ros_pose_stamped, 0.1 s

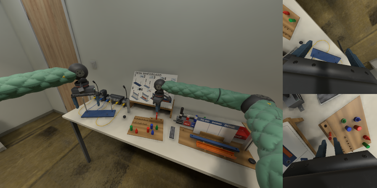R 737 -297 138, 0 0 -100, -70 71 0, 24. L 716 186 262, 0 0 -100, 0 100 0, 110. Base. Camera 153 -22 582, 88 -21 -44, -23 -97 0
right_pose: {position: {x: 0.7370, y: -0.2975, z: 0.1379}, orientation: {x: 0.378, y: -0.926, z: 0.001, w: 0.001}}
right_gripper: {position: 0.0238}
left_pose: {position: {x: 0.7163, y: 0.1864, z: 0.2617}, orientation: {x: 0.000, y: -1.000, z: -0.001, w: 0.001}}
left_gripper: {position: 0.1100}
base: {forward: 0.0000, left: 0.0000, turn_left: 0.000}

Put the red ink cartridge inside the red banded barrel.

right_pose: {position: {x: 0.7403, y: -0.2941, z: 0.1261}, orientation: {x: 0.378, y: -0.926, z: 0.001, w: -0.001}}
left_pose: {position: {x: 0.7164, y: 0.1870, z: 0.2613}, orientation: {x: 0.001, y: -1.000, z: 0.000, w: 0.001}}
base: {forward: -0.0001, left: 0.0000, turn_left: 0.000}
